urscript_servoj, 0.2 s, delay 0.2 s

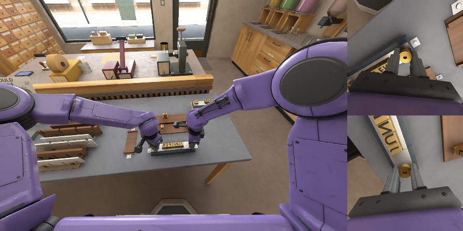R joints 143 -6 22 114 -7 -36 139, 427 -101 891, 0 0 -100, 100 -9 0, 27. L joints 120 29 49 118 85 67 -160, 408 100 890, 0 0 -100, 60 80 0, 27. Torso joints 744. Base. Camera 128 -2 1458, 66 0 -75, -1 -100 0
servoj([2.5016, -0.1075, 0.3781, 1.9925, -0.1233, -0.6218, 2.4288]) # right
rq_move(181) # right
servoj([2.0933, 0.5103, 0.8577, 2.0641, 1.4908, 1.1712, -2.7920]) # left
rq_move(181) # left
set_torso([0.744])
set_base([0.000, 0.000, 0.0000])

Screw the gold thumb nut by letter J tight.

servoj([2.5251, -0.1805, 0.3486, 1.9869, 0.0342, -0.6104, 2.6351]) # right
rq_move(151) # right
servoj([2.0941, 0.5093, 0.8570, 2.0661, 1.4911, 1.1693, -2.8364]) # left
rq_move(151) # left
set_base([0.000, 0.000, 0.0001])
